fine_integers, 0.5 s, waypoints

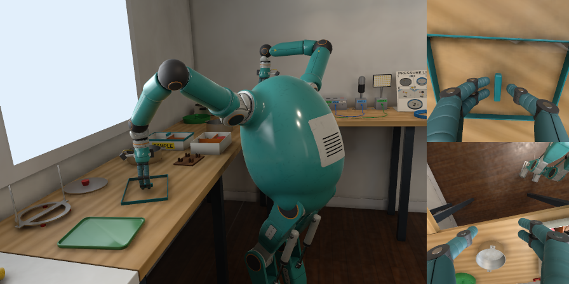R 398 -388 244, 8 3 -100, -34 94 0, 70, tips 0 -44 146, 12 43 147, -12 43 147. L 264 518 28, 0 0 -100, 79 -61 -1, 28, tips 0 23 145, 12 -22 146, -12 -22 146. Base. Camera -839 1177 507, 71 -66 -26, -69 -72 -7
39804,-38833,24372,-5294,30114,185,6962,0,-4386,14584,1152,4286,14680,-1151,4286,14680,26435,51787,2762,-28123,-13878,17,2796,0,2343,14508,1151,-2168,14643,-1152,-2159,14640,0,0,0

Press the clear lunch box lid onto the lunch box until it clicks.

39814,-38828,24362,-5294,30117,184,6982,0,-4362,14584,1152,4323,14682,-1151,4324,14682,26454,51785,2755,-28121,-13872,24,1249,0,1599,14506,1152,-1256,14645,-1152,-1246,14642,-1,4,0
